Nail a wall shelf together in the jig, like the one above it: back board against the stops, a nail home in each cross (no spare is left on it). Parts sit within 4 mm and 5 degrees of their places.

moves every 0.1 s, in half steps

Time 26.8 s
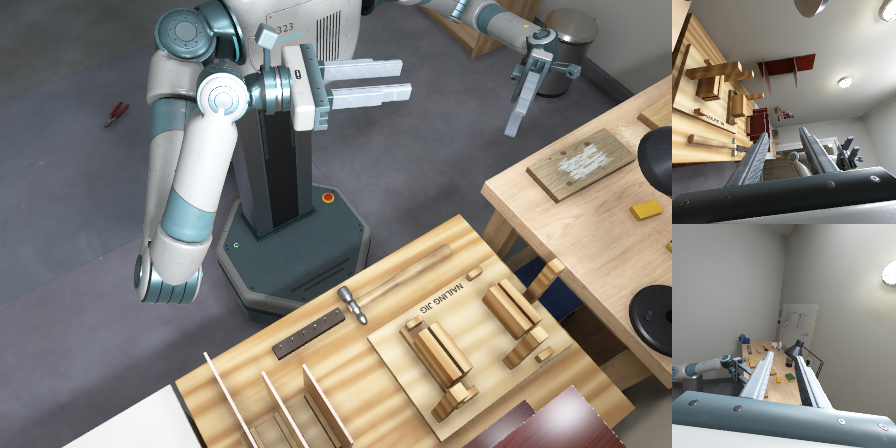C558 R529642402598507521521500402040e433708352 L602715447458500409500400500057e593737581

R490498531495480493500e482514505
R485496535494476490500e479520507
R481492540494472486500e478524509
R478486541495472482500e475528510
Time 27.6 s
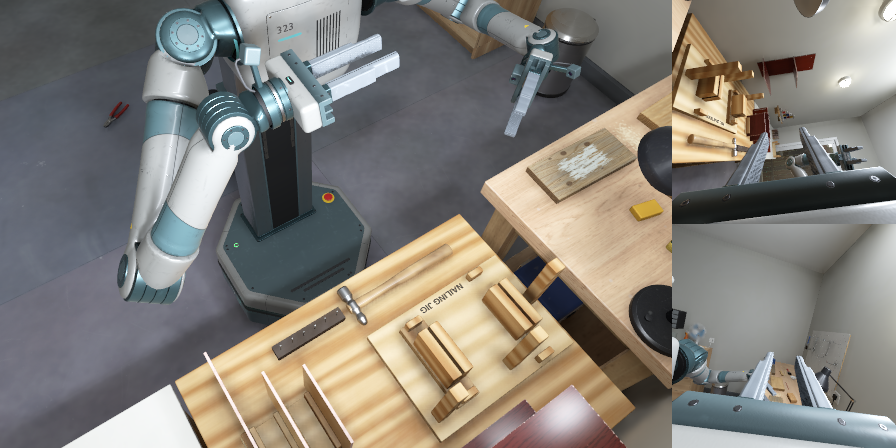C558 R523637413586487549548489413040e424715355 L602715447458500409500400500057e593737581

R458444495514480458500e459536520
R458438476520488454500e457536524
R460434450525496452500e455536525
R462434422531508453500e454534527
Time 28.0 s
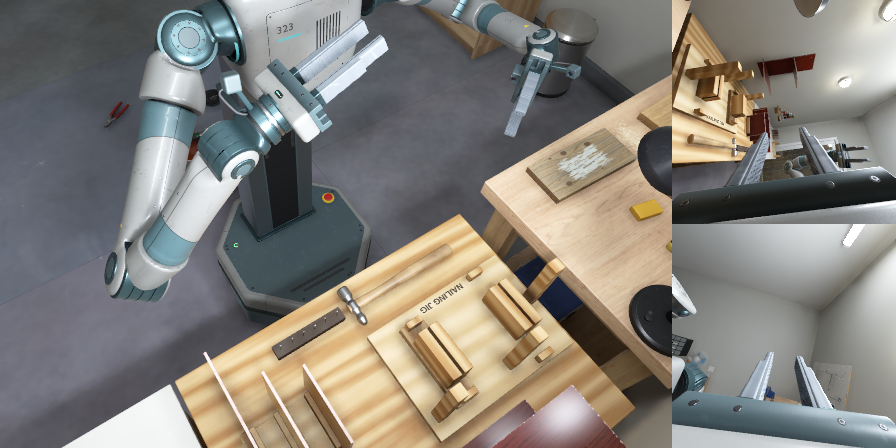C558 R516627408576460552550486415040e416720359 L602715447458500409500400500057e593737581

R467440393535518455500e451534528
R472454364540530459500e448532530
R479472337542540467500e449530531
R485498315545550475500e449530533
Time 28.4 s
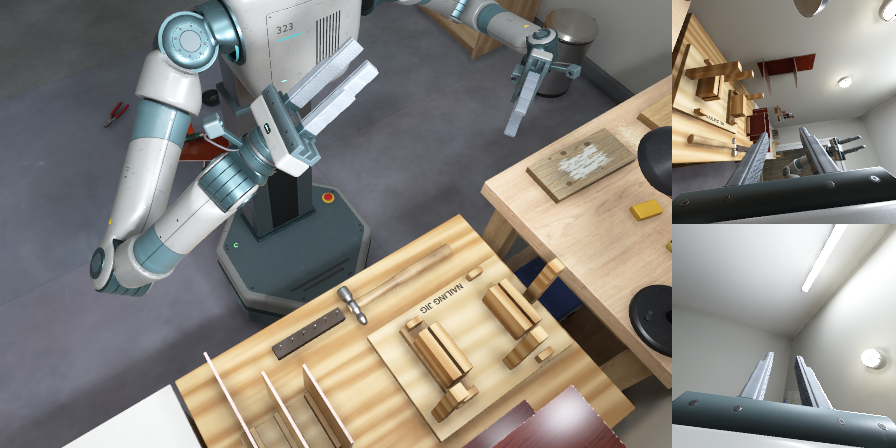C558 R512620385571435527533497406040e407725363 L602715447458500409500400500057e593737581

R489526297546558487500e449526533
R492562285549566499500e447522532
R492594281548570512500e447518532
R490630285549570523500e447514532
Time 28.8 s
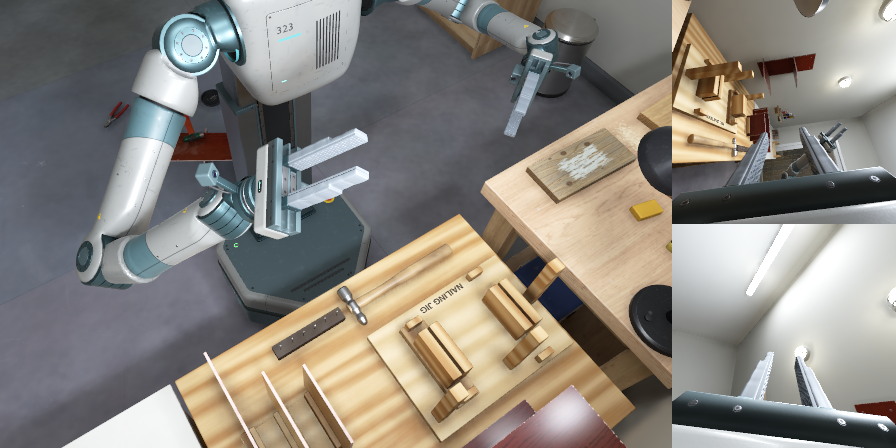C558 R511630349572433482497523403040e398729369 L602715447458500409500400500057e593737581

R487660296545568535500e449510531
R480690315544564548500e449508531
R473710338541560558500e451504528
R465724365542552565500e455502525
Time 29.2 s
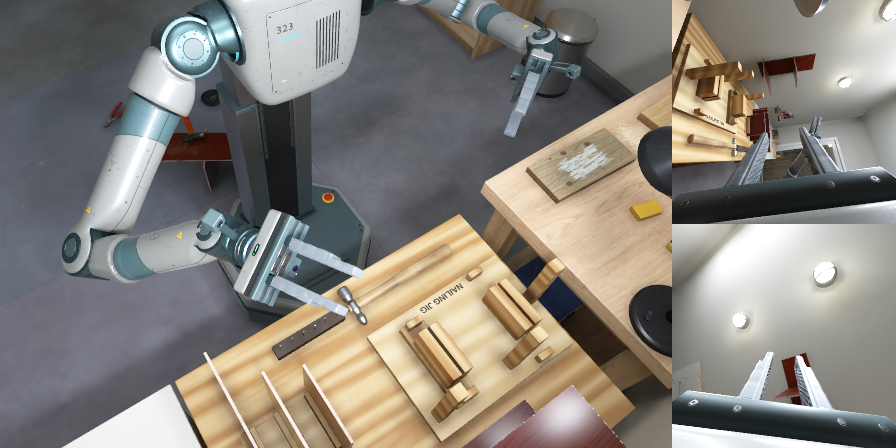C558 R508662318572462442455538419040e390731374 L602715446458500409500400500057e593737581

R456732392540544570500e457498524
R448730419539534572500e460498523
R440724445536526573500e464496520
R436710467533520569500e467494517
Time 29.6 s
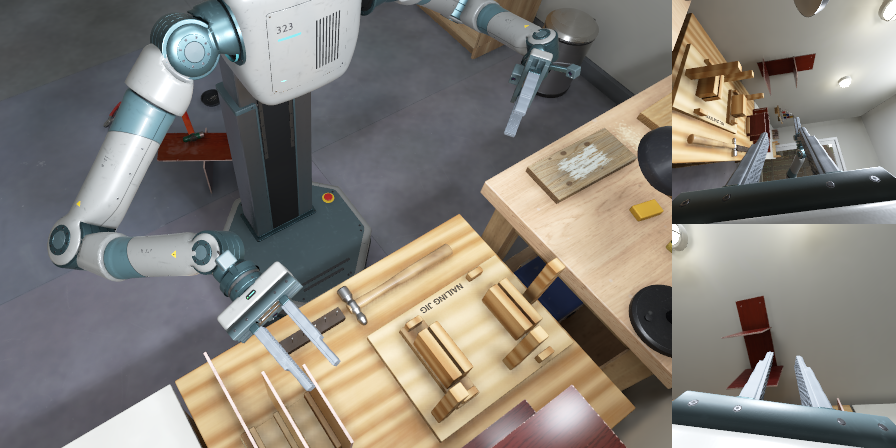C558 R499701304565506424426529439040e382731379 L602715447458500409500400500057e593737581

R435694488532514567500e471494515
R435674502530508561500e475494515
R438654513527502555500e479494512
R444632520526500548500e480496510
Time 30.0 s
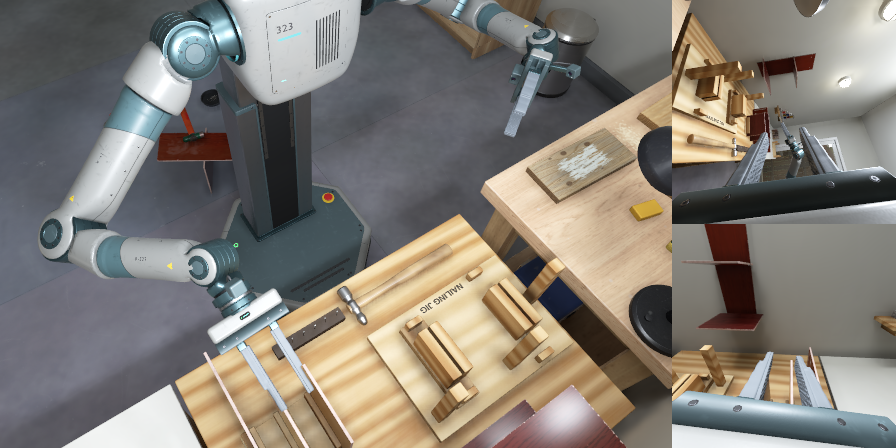C558 R489730304554539425417511446040e377730382 L602715446458500409500400500057e593737581

R449606522521498539500e486496506
R456582521517498533500e488496506
R466560519513498524500e492496503
R478538514510498516500e497498501
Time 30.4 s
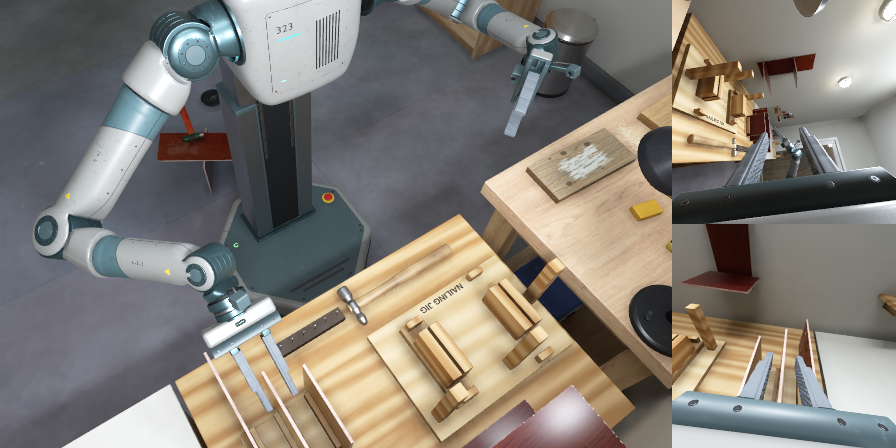C558 R482744307546555430416501445040e375730384 L602715446458500409500400500057e593737581

hold
hold
hold
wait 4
R501498503
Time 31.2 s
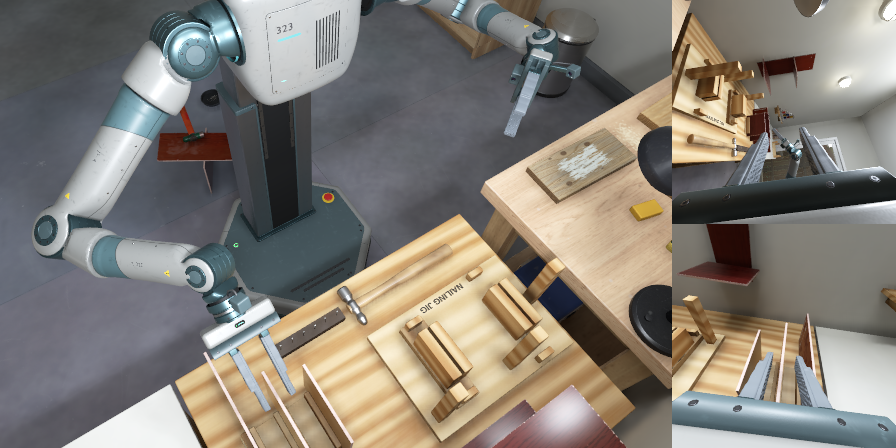C558 R481746308545558432417500445040e375729384 L602715446458500409500400500057e593737581

hold
hold
hold
hold
Le489522486
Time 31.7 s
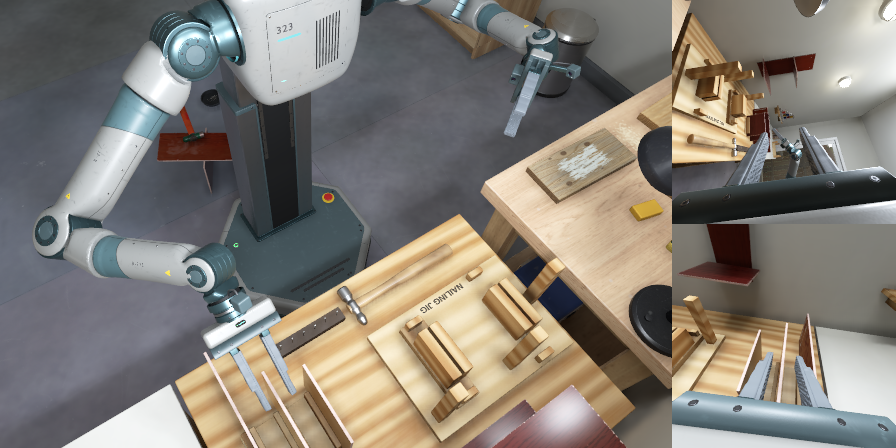C558 R482746308545558432417500445040e375730383 L602715446458500409500400500057e593737581

Le475550468
Le464572450
Le459580438
Le459582429
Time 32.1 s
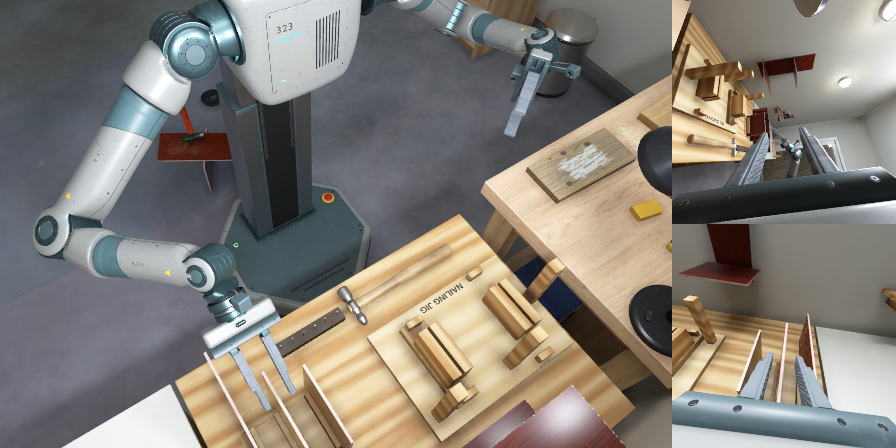C558 R482745308545558432417500445040e375730384 L602715447458500409500400500057e588746574

Le459580420
Le459576414
Le462570408
Le463566402
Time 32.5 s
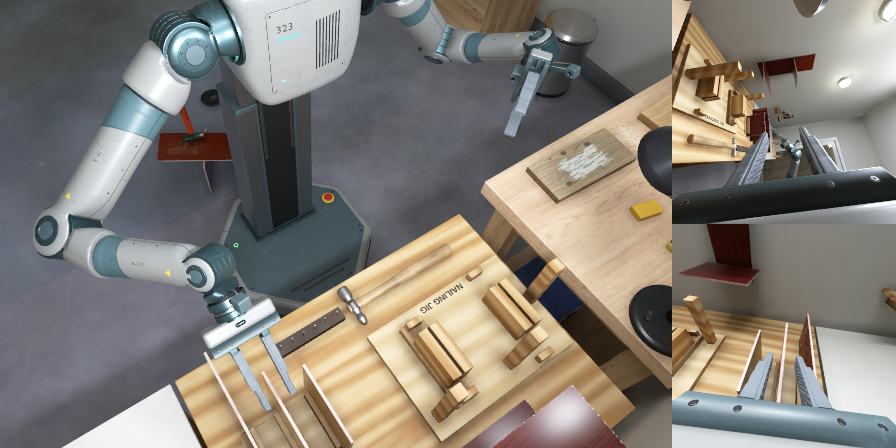C558 R482745308545558432417500445040e375730384 L602715447458500409500400500057e581759561

Le466556404
hold
Le490518462
hold
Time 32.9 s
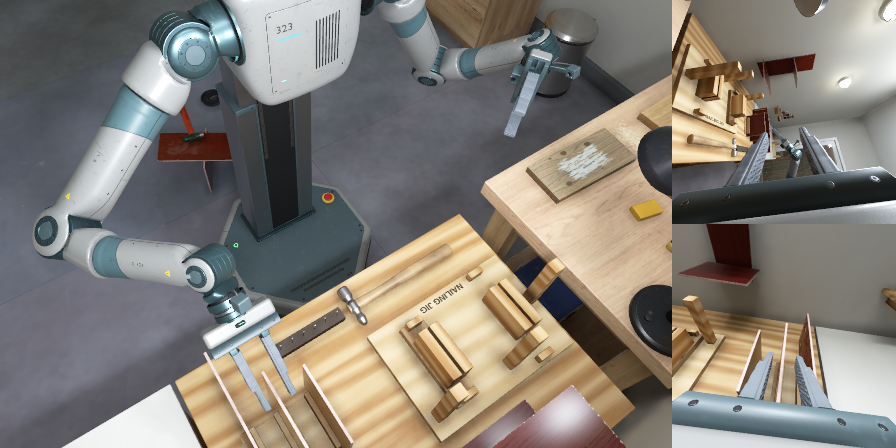C558 R482746308545558432417500445040e375729384 L602715446458500409500400500057e577766549

hold
hold
R500498500
R503506495
R507518490
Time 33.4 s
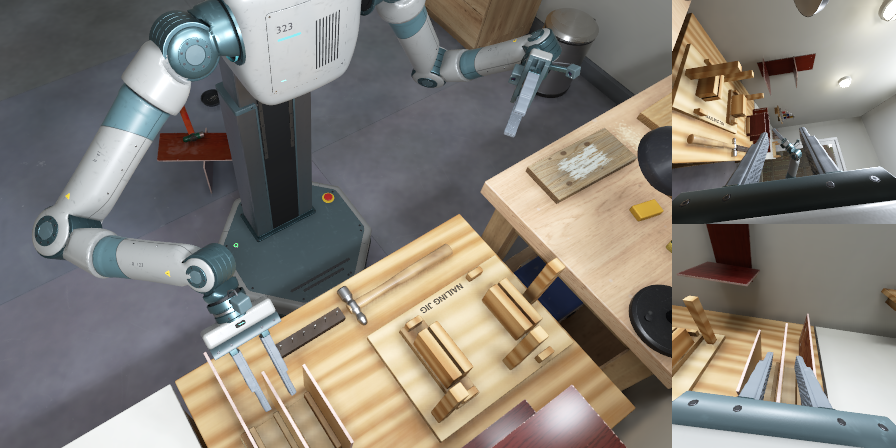C558 R482746308545558432417500445040e375730383 L602715446458501409500400500057e577767548

R515540478
R522556468
R524560465
R523552467
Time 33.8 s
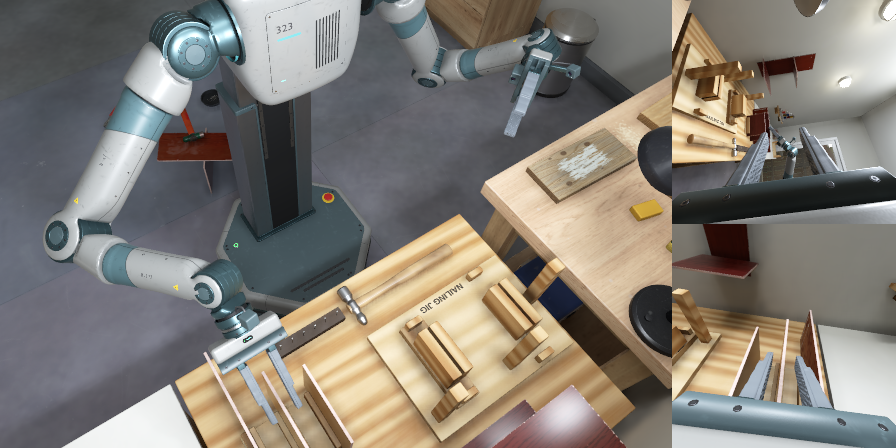C558 R484753304545558432417500445040e379734384 L602715446458501409500400500057e577767548

R519540474
R515530478e529524500
R509516486
hold
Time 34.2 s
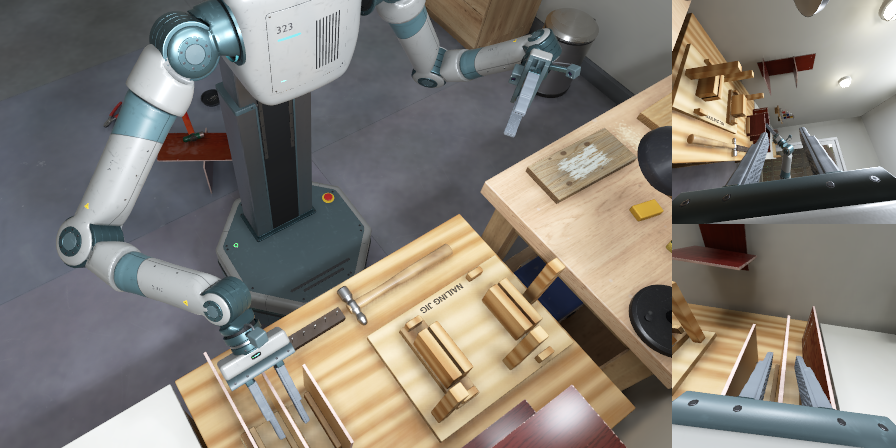C558 R488760298545558432417500445040e384737384 L602715446458501409500400500057e577767548

R500500500
R499498502497500501460
hold
hold
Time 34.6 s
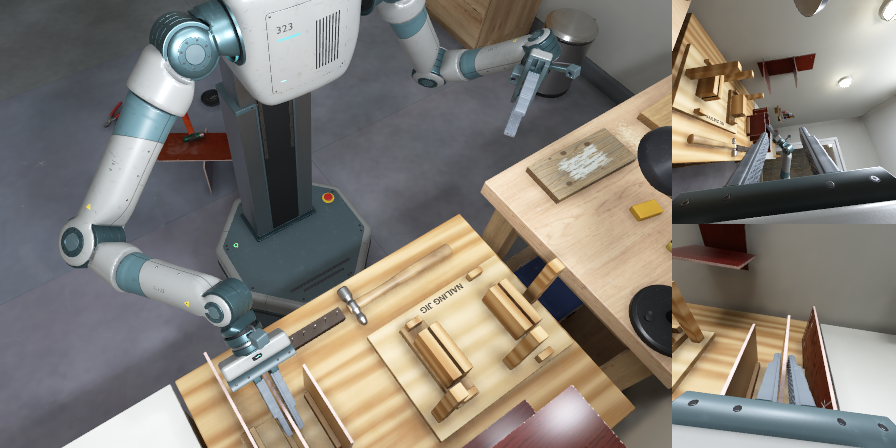C558 R488760298545557431417500445005e384738384 L602715446458501409500400500057e577767548

R499498502500500500500
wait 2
R497484501
R497468501
R497434501
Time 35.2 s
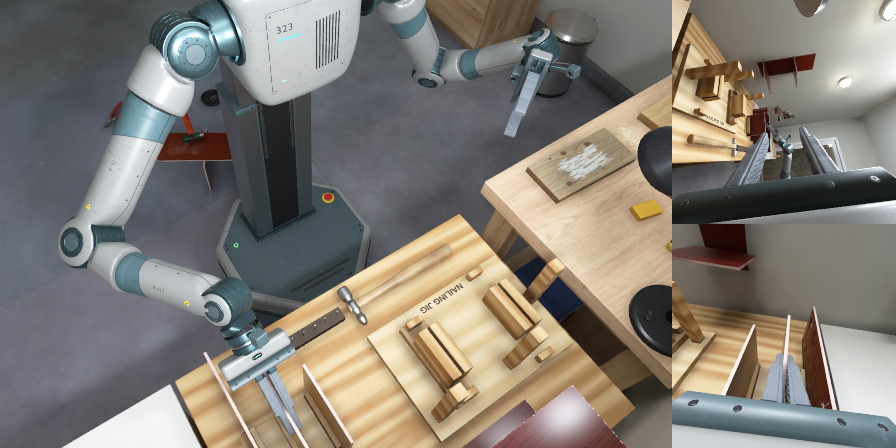C558 R488759298545557432417500445005e384737383 L602715446458501409500400500057e577767548

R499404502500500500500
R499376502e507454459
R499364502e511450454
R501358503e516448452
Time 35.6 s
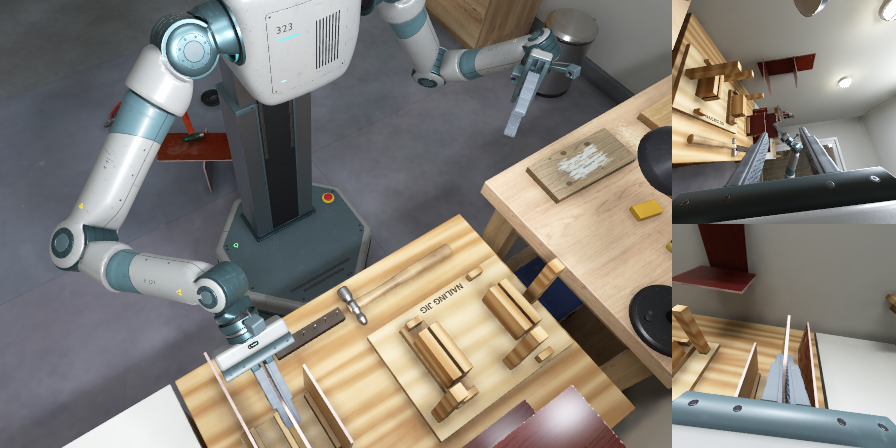C558 R488744298545558432416500445005e384730377 L602715446458500409500400500057e577767548

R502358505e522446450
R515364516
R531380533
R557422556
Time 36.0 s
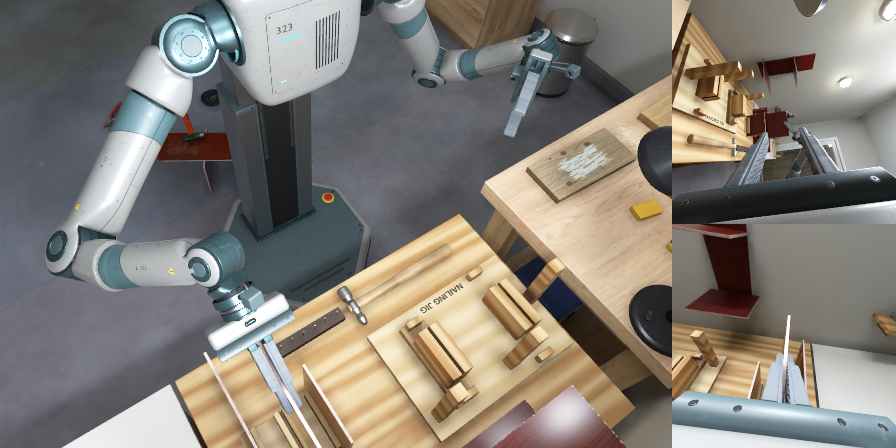C558 R490719300545558432416500445005e389721368 L602715446458501409500400500057e577767548

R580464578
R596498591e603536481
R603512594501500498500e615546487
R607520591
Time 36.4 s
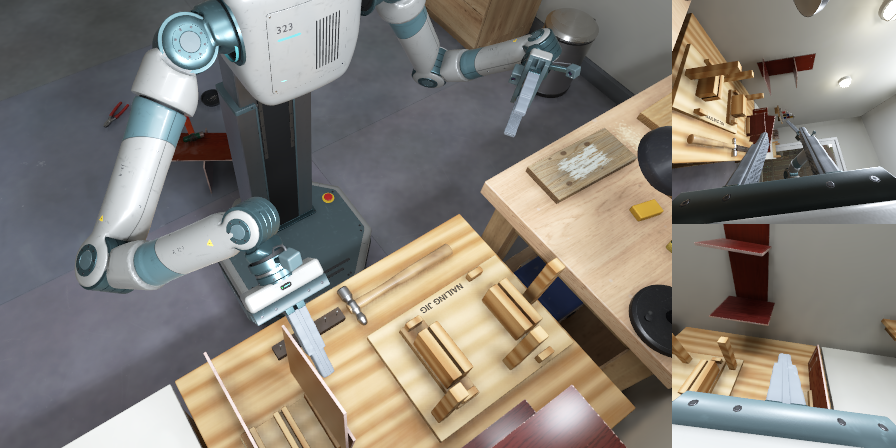C558 R502715311545557431416500445000e404725364 L602715446458501409500400500057e577767548

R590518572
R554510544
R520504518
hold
